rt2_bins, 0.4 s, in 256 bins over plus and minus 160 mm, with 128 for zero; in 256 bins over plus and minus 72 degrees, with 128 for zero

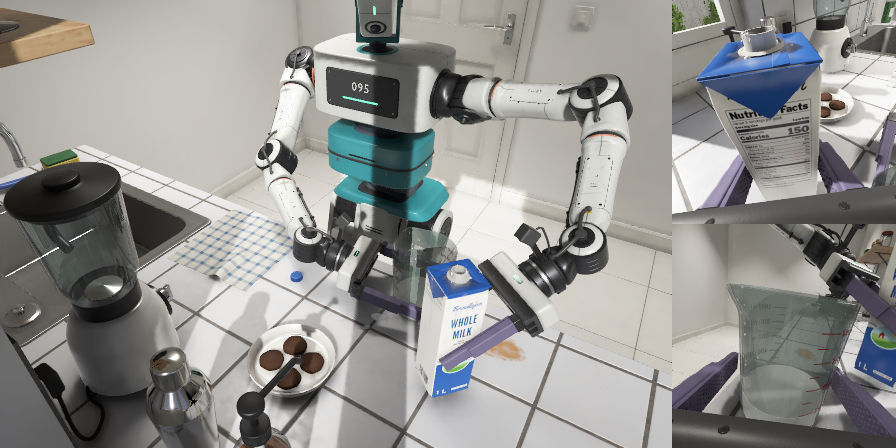R 439 333 46, -20 97 -16, 98 20 0, 128. L 613 429 118, 66 -56 -50, -64 -77 0, 66. Camera 1109 589 693, -67 -47 -57, -56 83 -2

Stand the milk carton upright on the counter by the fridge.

0 136 92 135 126 128 128 1 128 128 126 128 128 128 134
